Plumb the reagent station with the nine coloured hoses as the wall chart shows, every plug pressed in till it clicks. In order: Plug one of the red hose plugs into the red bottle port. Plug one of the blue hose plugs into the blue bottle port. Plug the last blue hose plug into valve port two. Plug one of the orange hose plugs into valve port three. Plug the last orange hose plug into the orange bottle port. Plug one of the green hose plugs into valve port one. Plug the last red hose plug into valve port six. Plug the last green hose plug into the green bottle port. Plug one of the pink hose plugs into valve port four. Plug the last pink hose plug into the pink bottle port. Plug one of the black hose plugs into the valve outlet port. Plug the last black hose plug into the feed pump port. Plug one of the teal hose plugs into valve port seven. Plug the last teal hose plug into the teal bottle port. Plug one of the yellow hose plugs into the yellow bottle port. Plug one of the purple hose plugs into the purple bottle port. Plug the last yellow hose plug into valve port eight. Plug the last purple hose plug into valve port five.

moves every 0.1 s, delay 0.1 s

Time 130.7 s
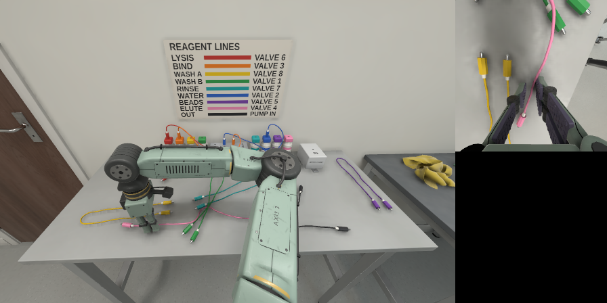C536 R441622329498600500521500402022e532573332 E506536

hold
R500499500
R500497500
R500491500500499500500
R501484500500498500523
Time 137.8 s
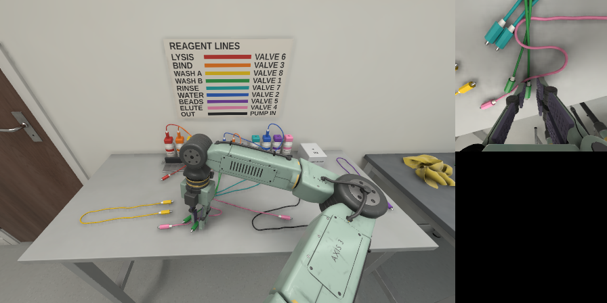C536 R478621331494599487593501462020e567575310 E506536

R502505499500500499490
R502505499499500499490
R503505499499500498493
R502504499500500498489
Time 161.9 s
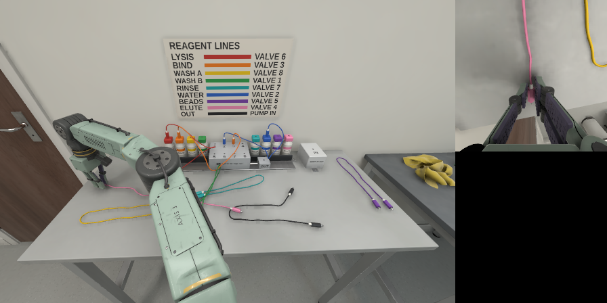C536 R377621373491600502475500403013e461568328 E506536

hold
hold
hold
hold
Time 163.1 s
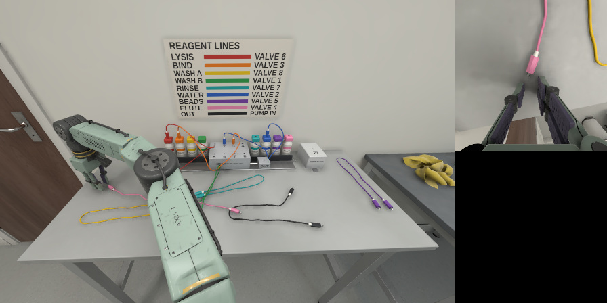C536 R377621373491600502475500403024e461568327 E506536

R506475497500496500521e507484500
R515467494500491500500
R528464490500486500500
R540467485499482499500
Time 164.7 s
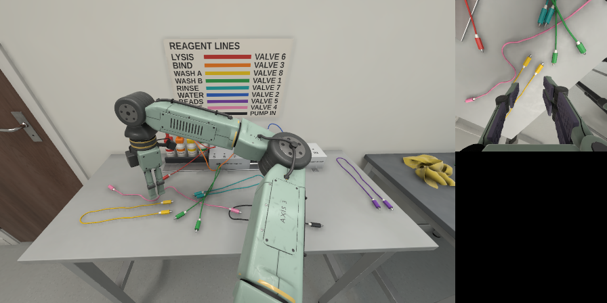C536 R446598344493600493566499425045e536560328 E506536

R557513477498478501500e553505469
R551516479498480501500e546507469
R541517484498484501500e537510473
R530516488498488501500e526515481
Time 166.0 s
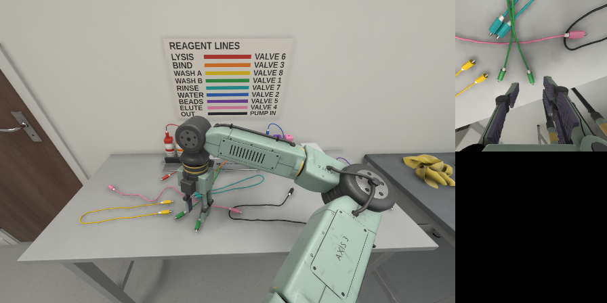C536 R478608330494599487591500458045e565567310 E506536

R499512504500487500500e497504504
R498520506500482500500e496496503
R498523505500484500500e496498503
R499522503500489500500e498506503
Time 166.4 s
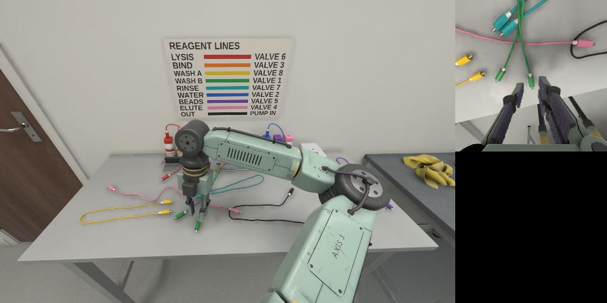C536 R478613332496599486597500474024e564567311 E506536

R500518501500494500500e500509502
R500514500
R500508500
R500504500500501500477
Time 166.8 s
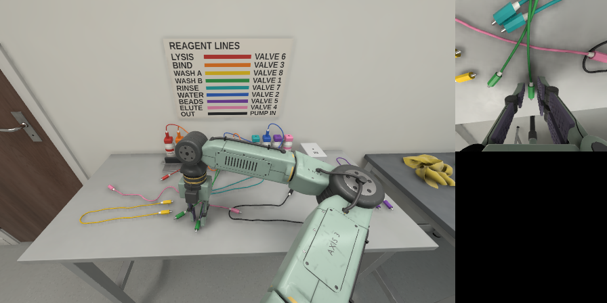C536 R478621332498599486599500484023e564570312 E506536

hold
hold
hold
hold
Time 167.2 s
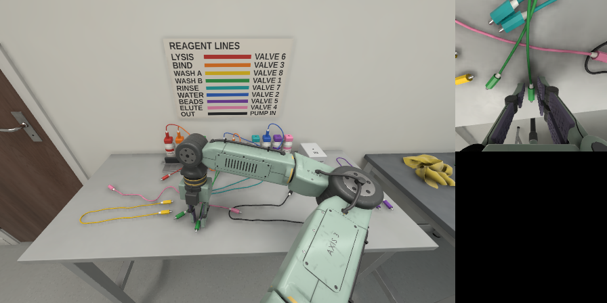C536 R478622332498599486599500484023e564571312 E506536

hold
hold
hold
hold
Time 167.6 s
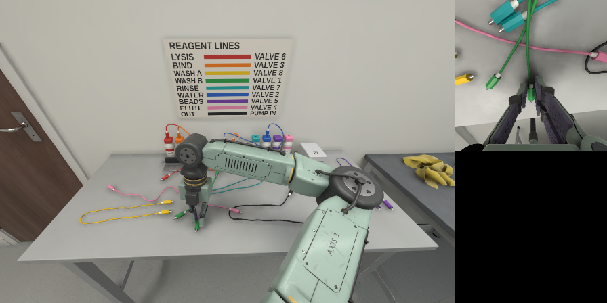C536 R478622332498599486599500484013e564571312 E506536

R500498500
R500494500
R500486500
R500479500
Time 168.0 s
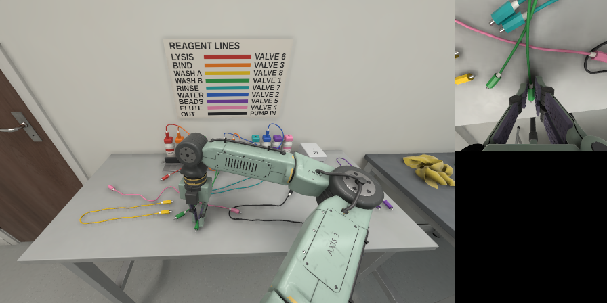C536 R478621332498599486599500484012e564570312 E506536

R500476500e499487499
R500476500e498486499
R500483500e499490499
R500491500
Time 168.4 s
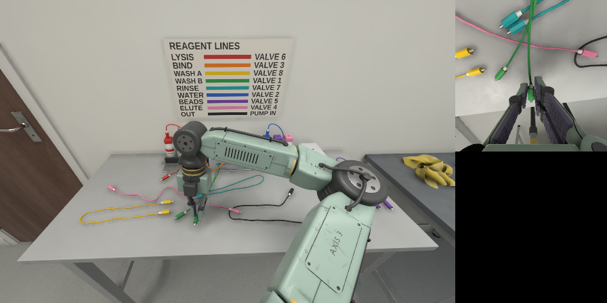C536 R478612332498599486599500484012e563566311 E506536

R500497500
hold
hold
hold
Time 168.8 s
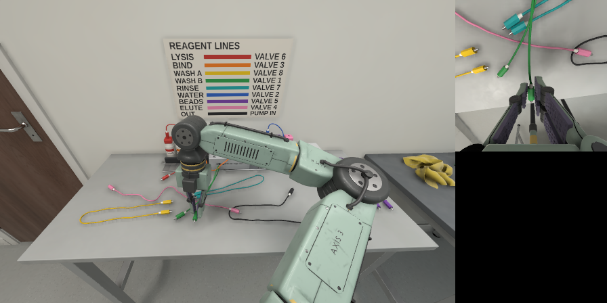C536 R478609332498599486599500484012e563564311 E506536

R500498500
R500495501502499501500
R500484503506499501500
R501473505510499501500
R502462509515498501500e504478489
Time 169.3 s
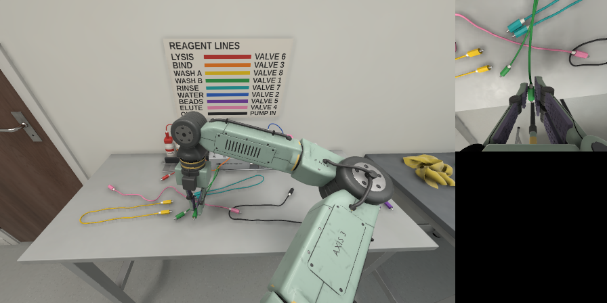C536 R478605333497600491599501485012e563563311 E506536

R503456514520497502500e506476485
R505455522522496502500e507479484
R506458529523496502500e507485486
R507465536524497502500e507492488
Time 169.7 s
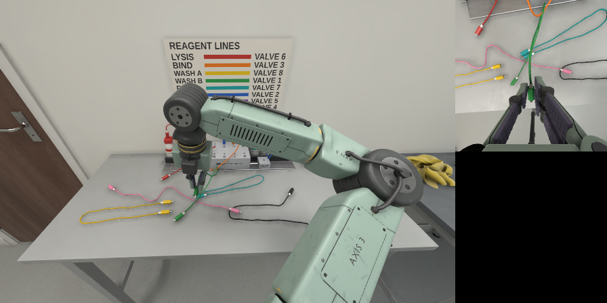C536 R480587340495598519599507491012e565554305 E506536

R508472542524497501500e508498490
R509479548525497501500e509504491
R509487550525497501500e510510492
R509495552525498500500e511516494
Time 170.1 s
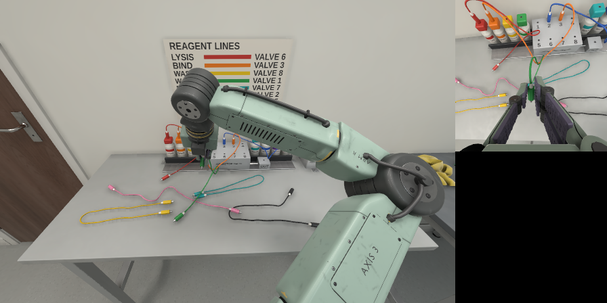C536 R483576358492586550599510498012e568553301 E506536

R508502552525498500500e511522496
R507508552525498500500e512525496
R507513551525498500500
R506518550525498499500
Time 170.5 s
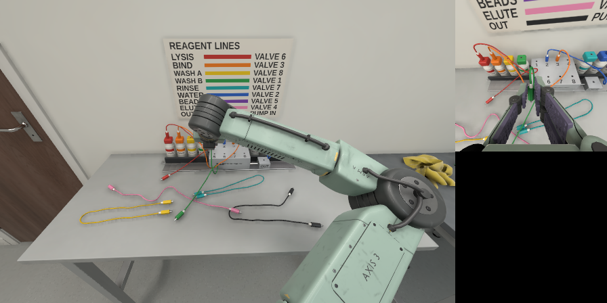C536 R487577380491564576600509504012e572560299 E506536

R504522547525498499500
R503527545525499499500
R501529542523499499500
R499530538520499499500
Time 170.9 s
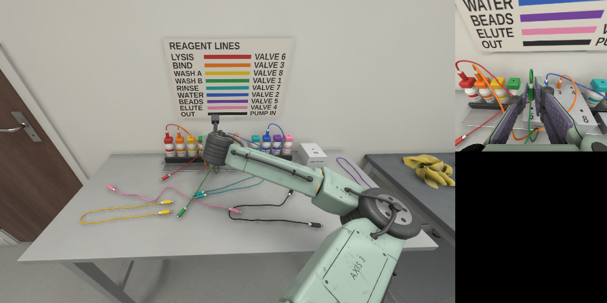C536 R489586399491535593600504509012e574575301 E506536

R497527534515499500500
R497522530509500500500
R497515527504500500500
R496508521
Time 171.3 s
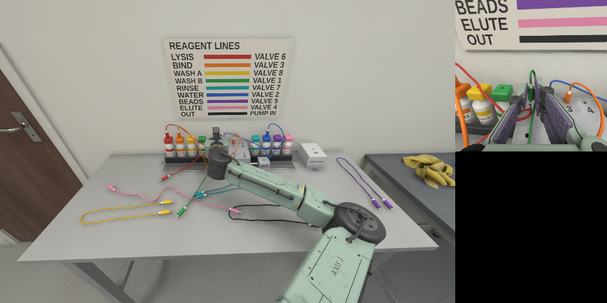C536 R489595413490517598600501510012e571592304 E506536

R497505516
R498503510
R500502505
hold
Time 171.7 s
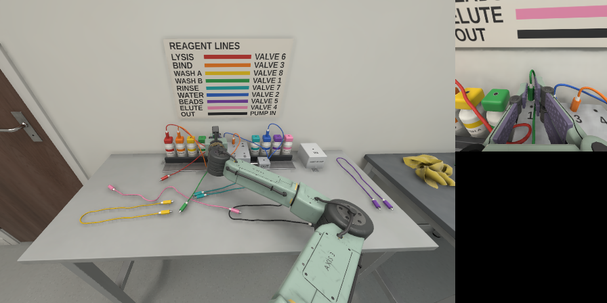C536 R488596419490517598600501510012e568593307 E506536

hold
R500503499500500499500
R500506499500500498500
R500508499
R500508500
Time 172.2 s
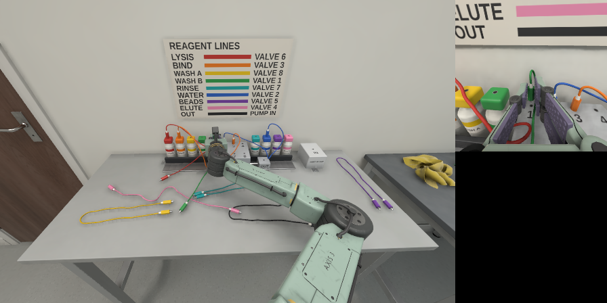C536 R488597419490517598600500510012e568594307 E506536

R500508500
R500509500
R500509500
R500510500
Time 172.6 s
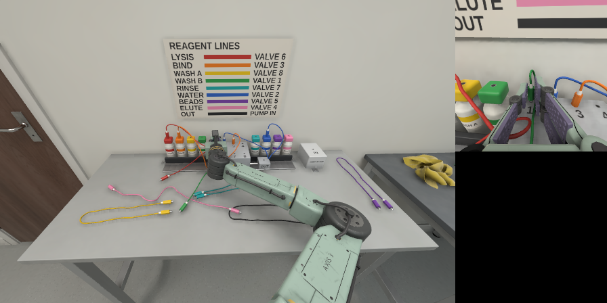C536 R488600419490517598600499510012e568596307 E506536

R500511500
R500511501
R499511501
R499507501
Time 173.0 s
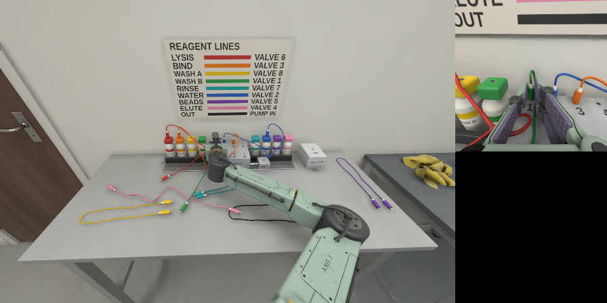C535 R488602419490515598600499510012e567598307 E506536

R499503501
R499499501
hold
hold
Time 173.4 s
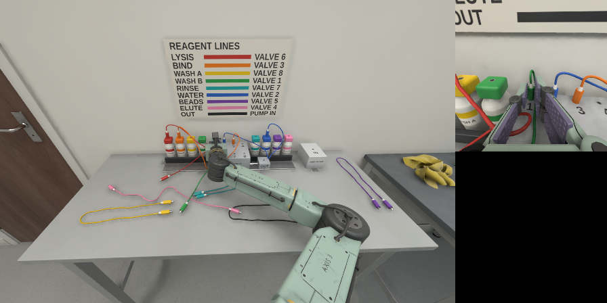C536 R488602419491517598600499510012e567597307 E506536

hold
R500499500501500500514
R500499500501500500513
R500499499
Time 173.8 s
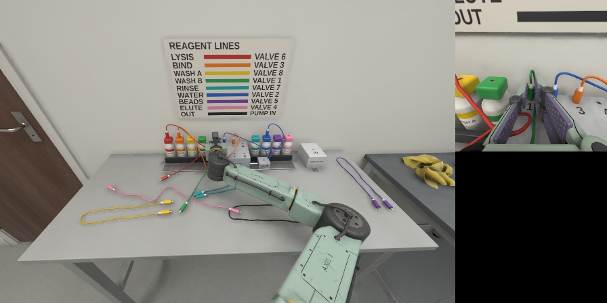C536 R488602419491517598600499510012e567597307 E506536

R500499497
R501499490
R502499483
R503498476
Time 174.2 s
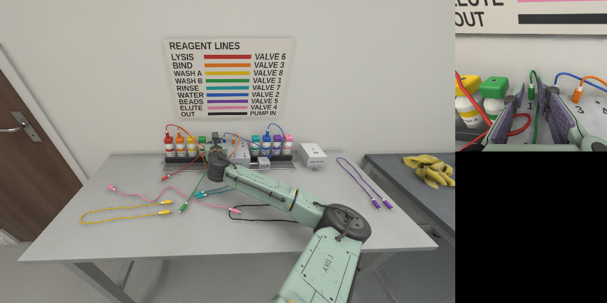C536 R488602417491517598600499510025e568597306 E506536

R503497471499500500500
R504495465495500500500
R504493460491500499500
R504490453485500498500
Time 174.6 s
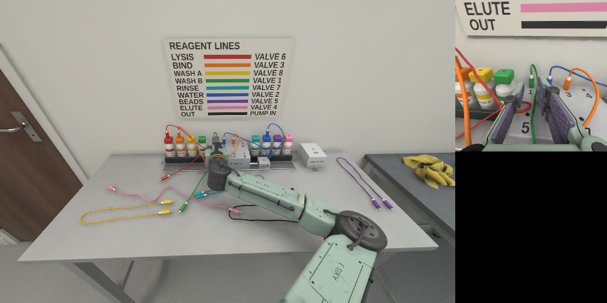C536 R489601405491519598600500510025e573596300 E506536

R505488445479500498500
R505487440476500497500
R504487442476499497500
R503488448478499497500
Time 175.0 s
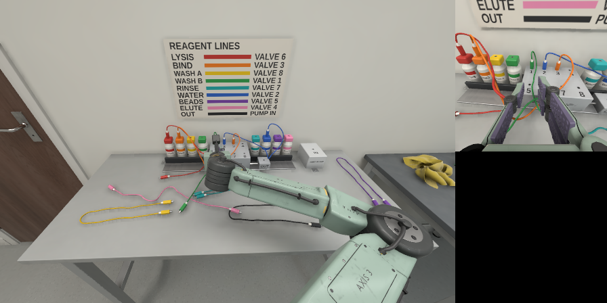C536 R491596383491543590600500510025e579579294 E506536

R502490458482500498500
R501493473488500498500
R501496486493500499500
hold
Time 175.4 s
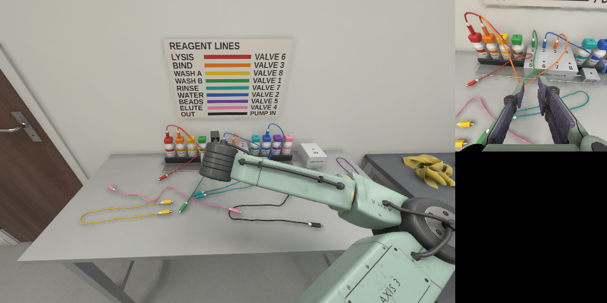C536 R491592366492564577599499510025e580567289 E506536

hold
hold
B499500501
B494504511
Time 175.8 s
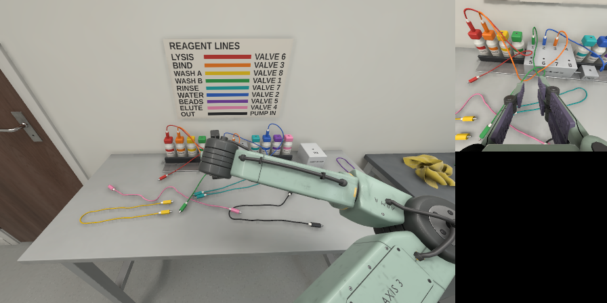C536 R492591365492566575599500510025e580566289 E506536

B485509527
B476513542
B474513545
B480511535
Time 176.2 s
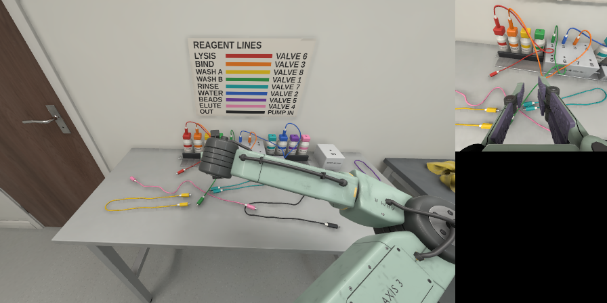C536 R492592365492566575599500511025e583567289 E506536

B491505517
hold
hold
hold
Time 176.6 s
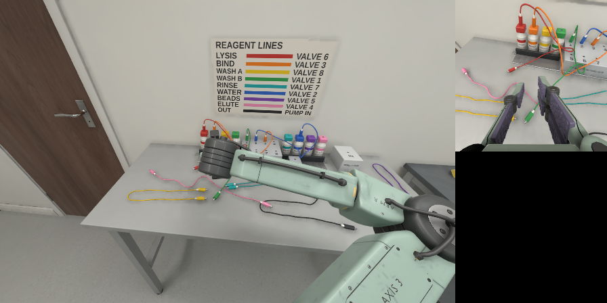C536 R492591365493566575599499510025e580566289 E506536

hold
hold
hold
R499499501499501501520
R498499503498502502500
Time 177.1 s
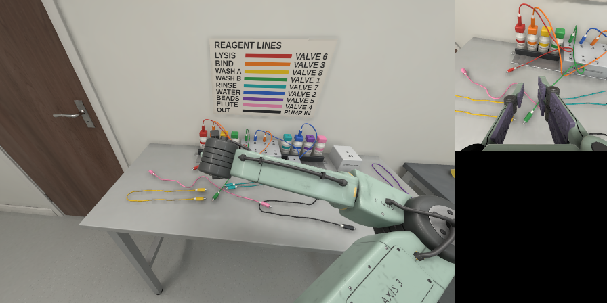C536 R492591365492566575599500510025e580566289 E506536

R495499509493505505500
R492499515488509508500
R486501523483513511500
R484505527480517513500
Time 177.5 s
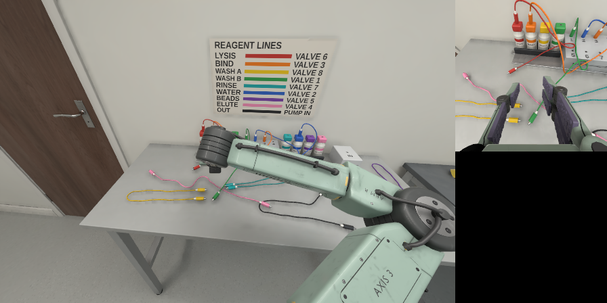C536 R490591368493572569600507503045e577565294 E506536

R483509529479519513500
R483511529479520512500
R483513528479521510500
R483515529479522509500
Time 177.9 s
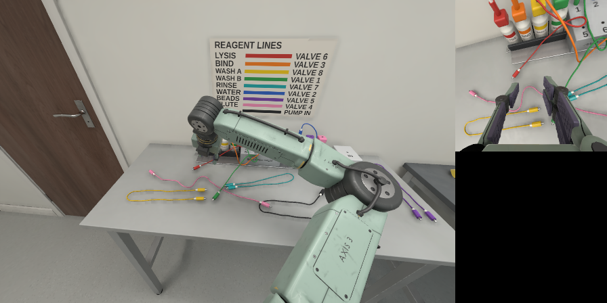C536 R483594380493588547594522473045e564565310 E506536

R484517528479522507500e460501530
R485518526479523505500e457500528
R486520524480523503500
R487522521482521501500
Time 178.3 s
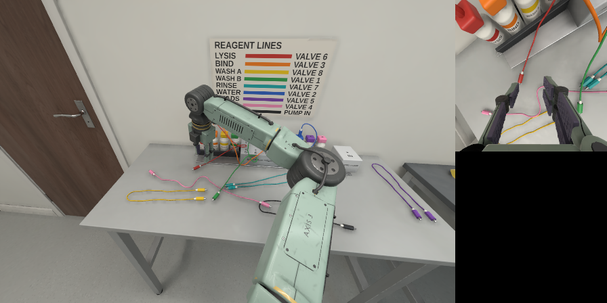C536 R477601392493598519576517438045e547565324 E506536

R490521517485518500500
R494517512489513500500
R497511506494508500500
R499506503
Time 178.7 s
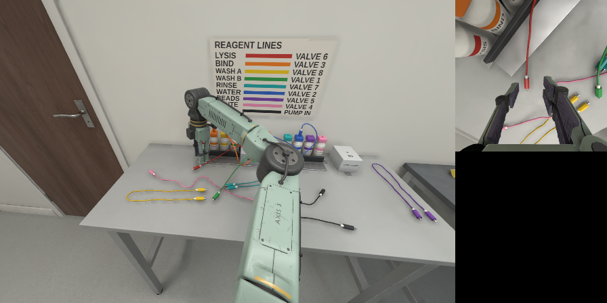C536 R472609399494600497558501418045e531568332 E506536

hold
hold
hold
hold
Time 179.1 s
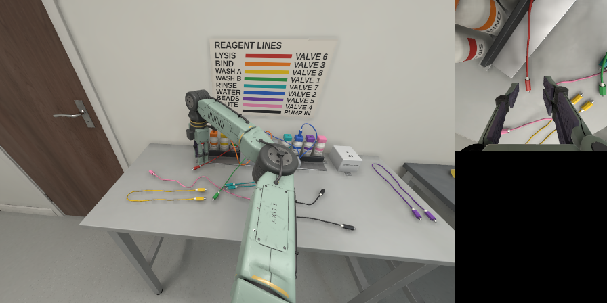C536 R472611400494600496555500417045e530569332 E506536

R500501500500500500478
R499504501500499500500
R496510503500496500500
R495516504500494500500
R495519503500495500500
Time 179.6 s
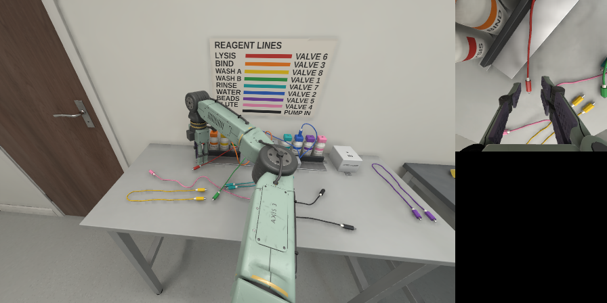C536 R471613400494600496557500418034e529570333 E506536

R497519501e500506501
R499515500
R500512500
R500508500
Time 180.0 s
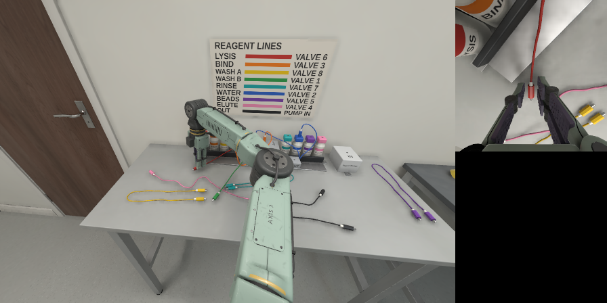C536 R470621401494600496561500421023e529574333 E506536

R500504500
hold
R500500500
R500500501500499500477
